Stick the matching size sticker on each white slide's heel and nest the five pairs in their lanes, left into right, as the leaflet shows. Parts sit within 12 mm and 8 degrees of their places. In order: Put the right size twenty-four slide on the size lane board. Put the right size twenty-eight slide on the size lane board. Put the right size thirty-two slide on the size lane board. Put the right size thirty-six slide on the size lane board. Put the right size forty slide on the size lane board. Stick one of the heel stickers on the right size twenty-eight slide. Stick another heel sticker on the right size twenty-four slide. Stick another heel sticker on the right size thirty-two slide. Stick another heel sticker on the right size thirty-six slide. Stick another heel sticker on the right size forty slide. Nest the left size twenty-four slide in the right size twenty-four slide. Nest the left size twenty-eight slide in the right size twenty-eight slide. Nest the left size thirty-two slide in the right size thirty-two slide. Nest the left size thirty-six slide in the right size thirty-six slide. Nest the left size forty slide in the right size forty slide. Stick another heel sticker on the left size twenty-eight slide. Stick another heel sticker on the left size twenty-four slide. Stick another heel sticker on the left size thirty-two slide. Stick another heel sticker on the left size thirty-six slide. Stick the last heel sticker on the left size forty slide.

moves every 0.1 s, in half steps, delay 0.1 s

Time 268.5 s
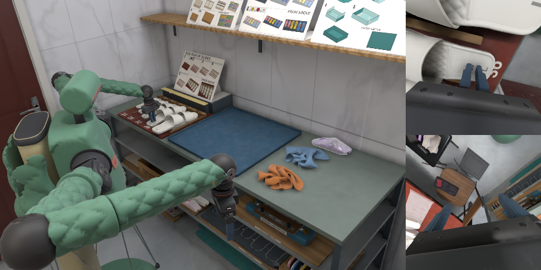C529 R501693450500600500478500597110e399626378 L399750759505600505426507433011e278659730

L498506498
hold
L498508498
L496508498500500500504
hold
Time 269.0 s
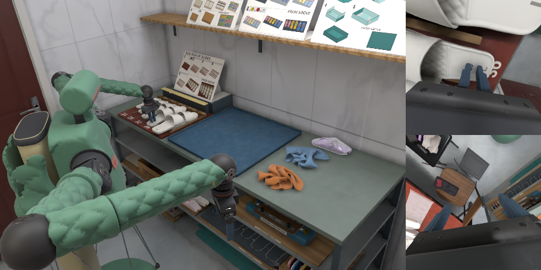C529 R501693450500600500478500597110e399626378 L399750759505600505426507433014e278659730

hold
hold
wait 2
L498492500
L498476498500500500500
L492474494506500492500
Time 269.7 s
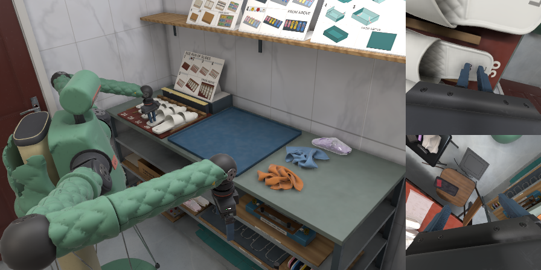C529 R501693450500600500478500597110e399626378 L398750758505600505426507433018e278659730

L485482487513500485535e456498469
L481490485515500481500
L485494487515500481539
L492498494511500489500
L498498498
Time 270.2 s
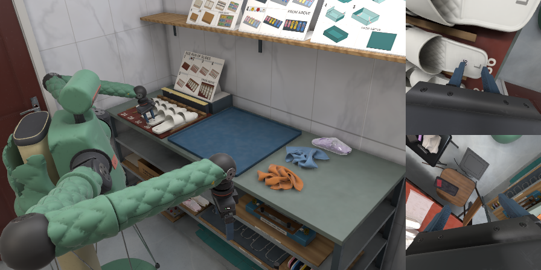C529 R501692449500600500478500597110e399626378 L395746756518597517428525435057e267657721

hold
L498500500
L496508498
L496516498
L498520498
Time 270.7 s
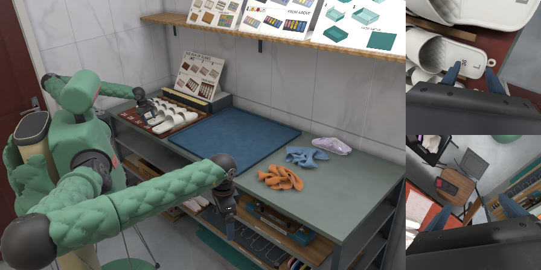C529 R501693450500600500477500597110e399626378 L395748756519597518428526435057e267657721

L498520498
L498520498
L498520498
L498512500
hold
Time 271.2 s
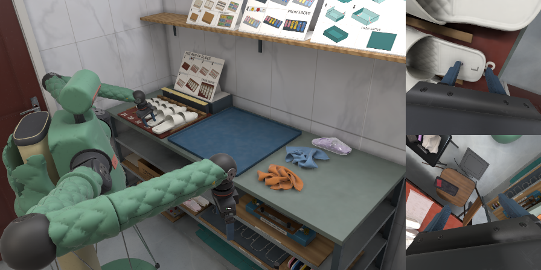C529 R501693449500600500477500597110e399626378 L395753755520596518429527435058e268657722

hold
hold
hold
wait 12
L498496500e500506502
L498478500498500502500e496506498
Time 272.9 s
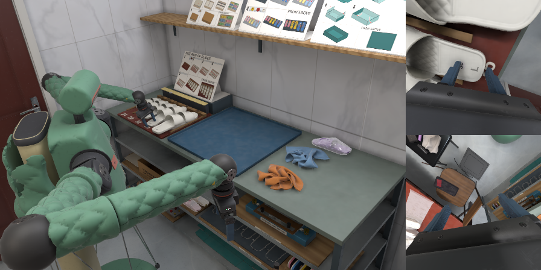C529 R501693449500600500478500597110e399626378 L395752755520596519429527435057e268658722

L500446500502500498500e483500487
L498420500506500492500
L498398506509500489500
L503386518513500487479e466498470
L513408553515500483500e481514485
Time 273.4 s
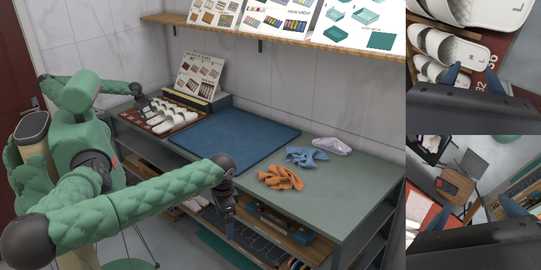C529 R501692450500600500478500597110e399626378 L395730757527593525431537437055e260657715

L524442594517500481500e502522506
L529474618517500481500e515522519
L531494624515500481500e521528525
L529498624517500481500e526526528
L529498622517500481500e530522530
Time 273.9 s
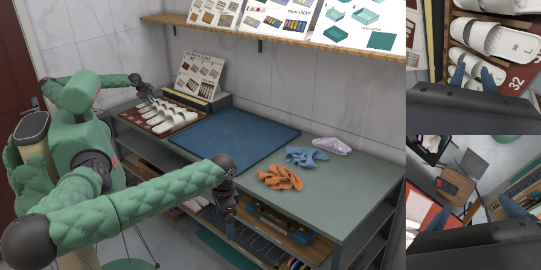C529 R502693450500600500478500597110e399626378 L403723788542582538439557445036e264663720

L527498620517500483500e532528532
L529496622517500483500e538526534
L531496624517500481500e544526537
L531500624517500481500e550526539
L529500618517500483500e550524537
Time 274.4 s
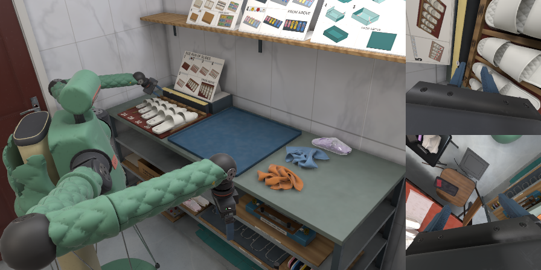C529 R501692450500600500478500597110e399625378 L411723822555568549450573454036e275670729

L527506610515498485500
L527512588513498489500
L526524562508500492500
L526532542506500494500
L520532527
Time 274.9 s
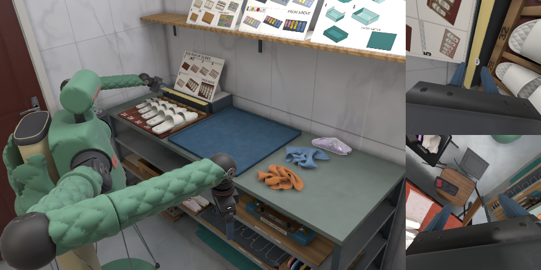C529 R501692450500600500478500597110e399626378 L419729844561558555457582461036e287673737

L509518513
hold
hold
hold
hold
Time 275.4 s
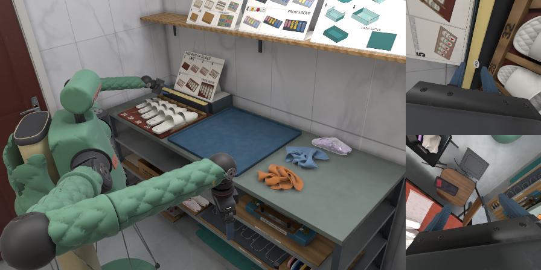C529 R501692450500600500478500597110e398626378 L420731845561557555457582462036e290674739

hold
L508504504
L513508509
L513508509
L508504508
L504502504
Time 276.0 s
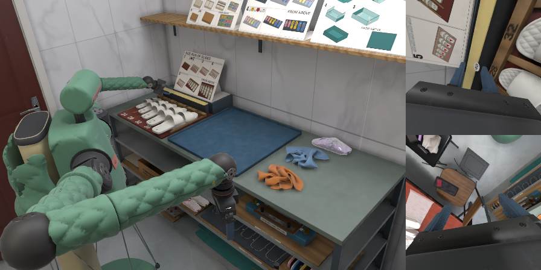C529 R501692450500600500478500597110e399626378 L422733847561557555457582462036e293674740

hold
L498496498
L498496498500500500464
hold
hold
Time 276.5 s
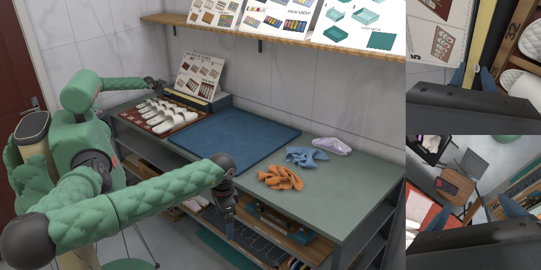C529 R501692450500600500478500597110e398626378 L423734848561557555457582462036e294674741

hold
hold
hold
hold
hold
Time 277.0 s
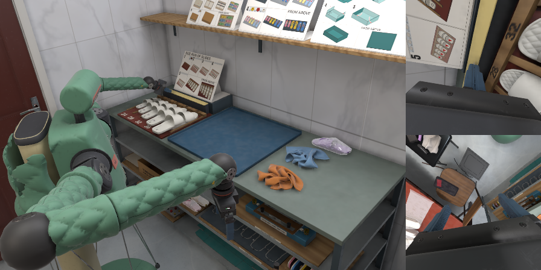C529 R501692450500600500478500597110e399626378 L423734848561557555457582462000e294674741

L492468492e490504495
L485440481500500500510e477500489
L485438453498500502500e465498482
L489454421496500504500e459494478
L492474393496500506500e454494473
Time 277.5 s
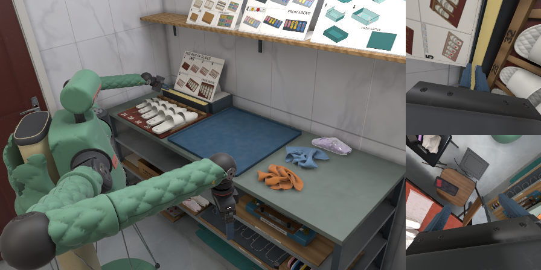C529 R501692450500600500478500597110e398626378 L421724841560559554457581460010e288674738

L495490378494500508500e458490473
L498496366494500508500e460490474
L498498366494500508500e460494474
L498498364492502508500e463496476
L496500366492502508500e475498480
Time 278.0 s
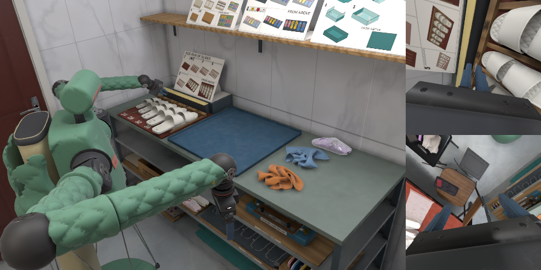C529 R501692450500600500478500597110e399626378 L420722807556565552452576456010e276672730

L498498366492500508500e477490483
L498500366492500508500e485496487
L498498366492502508500e489494489
L496498368492500508500e494496494
L496500364491500510500e496494498
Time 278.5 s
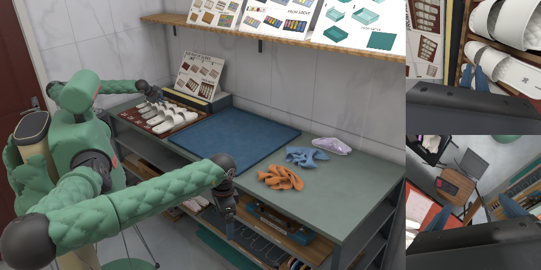C529 R501693450500600500478500597110e399625378 L420722767550573546446568451010e268671724

L498502370492502508500e504494502
L497516378494502508500e513500509
L498530394494500506500e515500513
L498556432494500504500e519498515
L498574466e519504515
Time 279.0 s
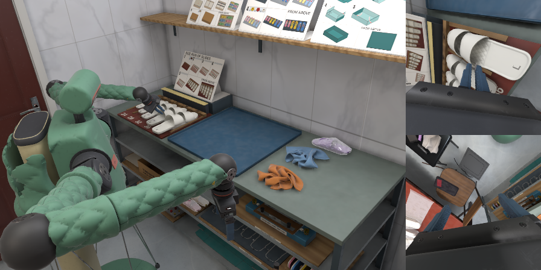C529 R501693449500600500477500597110e399626378 L419730738546578542442562447010e270670726

L499568486e519504513
L498562494
L498532500
hold
hold
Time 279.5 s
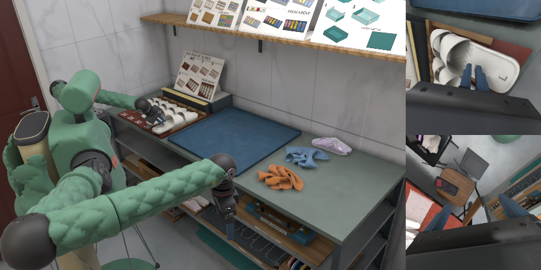C529 R501693450500600500478500597110e399626378 L420742736546579541442562447010e273671728

hold
hold
L498498500
hold
L496500498500500502500
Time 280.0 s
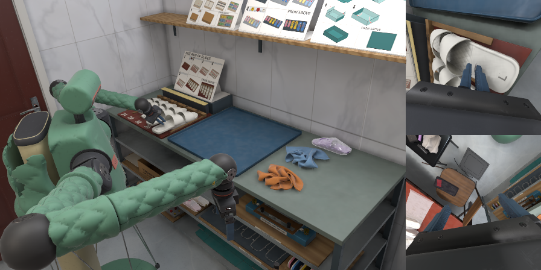C529 R501693450500600500478500597110e399626378 L420742736546579541442562447010e273671728

L492504494491500511500
L487510489483500519500
L485512487478500525500
L485512487474500529500
L487510489470500532500e542504527
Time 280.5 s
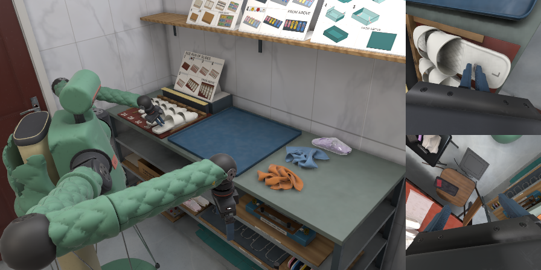C529 R501693450500600500478500597110e399626378 L417745733530591528433541439010e278668731

L487508489470500534500
L489506489472500532500
L490504491476500527500
L492508494485500517500
L492510496494500508500
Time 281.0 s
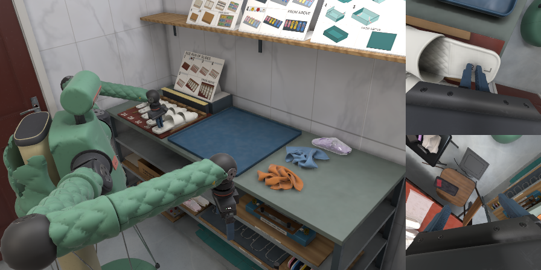C529 R502693450500600500477500597110e399626378 L414748731506600506426508433011e288669737

L494510496
L494508498
L496506498
L496504498500500500503
hold
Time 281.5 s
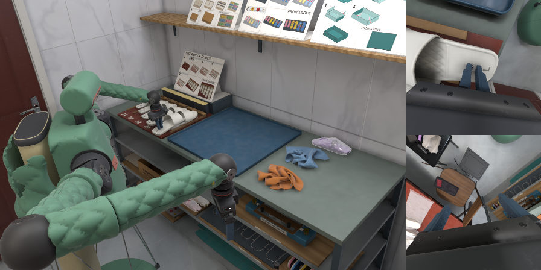C529 R501693449500600500478500597110e398626378 L414750731505600505426507433011e288669737

hold
L498506498
L498508498
L496508498
L496508498500500500504
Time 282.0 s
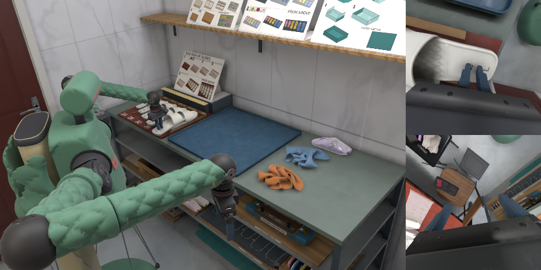C529 R501693449500600500478500597110e399626378 L413750730505600505426508433015e288668737

L496508498
hold
L498506500498500502500
hold
hold
L498490500
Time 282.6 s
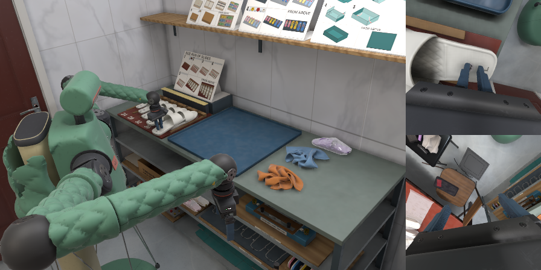C529 R501693450500600500478500597110e399626378 L413750730505600505426507433018e287668737

L496476498500500500500
L490474493506500492500
L483482487513500485540
L479488483517500481540
L481494485517500481540
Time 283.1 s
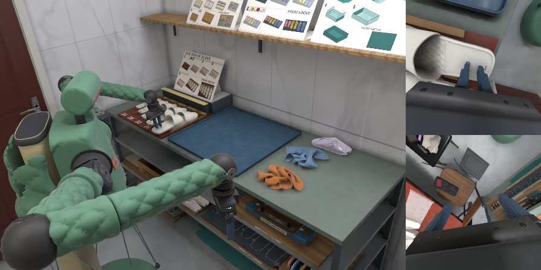C529 R501692450500600500478500597110e398626378 L411746728512599512427517434018e279666732

L489498489509500489540
L496498496502500496524
hold
L500500502
L498508500e504508504
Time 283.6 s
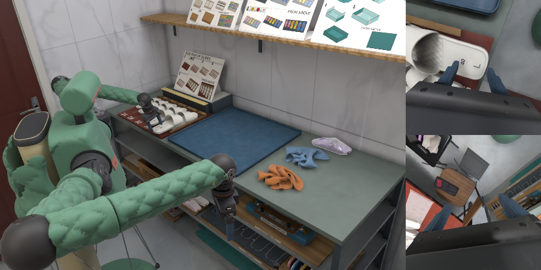C529 R502693450500600500478500597110e399626378 L409746726519597518428526435065e276665730

L496518498
L496524498
L496524500
L498522500
L498520498
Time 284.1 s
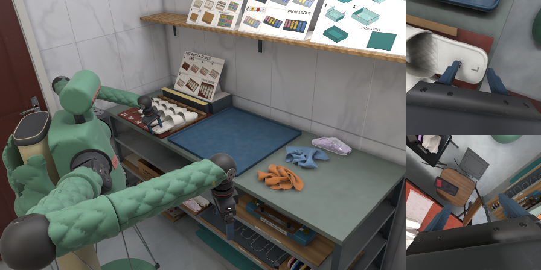C529 R501693450500600500477500597110e399626378 L408751726519597518428526435065e277666731

L498514500
L498512500
hold
hold
hold
